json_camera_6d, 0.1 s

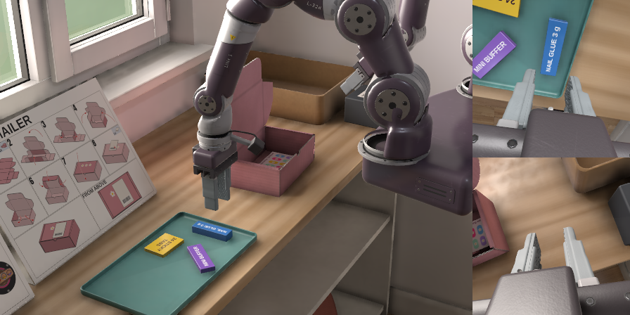R 290 -181 1981, -49 49 73, 66 -35 67, 30. L -39 85 1624, 3 90 44, 49 -39 78, 37. Base. Camera 877, -2 -90 -44
{"right": {"position": [0.290, -0.181, 1.981], "rotation": [-0.577, -0.803, 0.151, 0.657, -0.346, 0.669], "gripper": 0.030}, "left": {"position": [-0.039, 0.085, 1.624], "rotation": [-0.870, -0.196, 0.452, 0.492, -0.393, 0.777], "gripper": 0.037}, "base": [0.000, 0.000, 0.000]}

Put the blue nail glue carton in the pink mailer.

{"right": {"position": [0.290, -0.181, 1.982], "rotation": [-0.576, -0.803, 0.150, 0.657, -0.346, 0.669], "gripper": 0.030}, "left": {"position": [-0.045, 0.104, 1.639], "rotation": [-0.866, -0.199, 0.459, 0.500, -0.391, 0.773], "gripper": 0.037}, "base": [0.000, 0.000, 0.000]}
